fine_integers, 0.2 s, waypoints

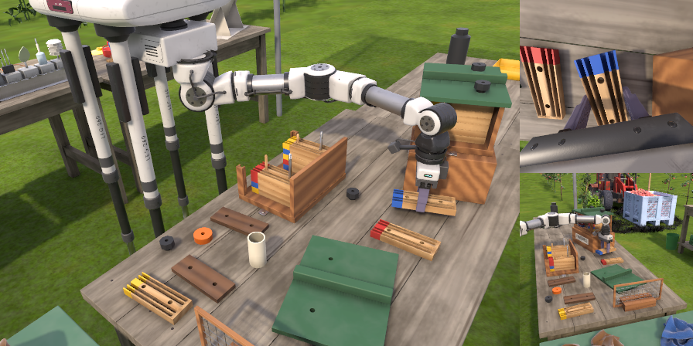R 898 122 49, 1 -1 -100, -34 94 -1, 55. Base. Camera 1127 -766 672, -55 64 -53, 77 63 -5
89791,12151,4874,-5420,30892,-119,5524,0,0,0

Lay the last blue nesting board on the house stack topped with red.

85605,10273,8174,-4745,31005,-120,4424,0,4,1
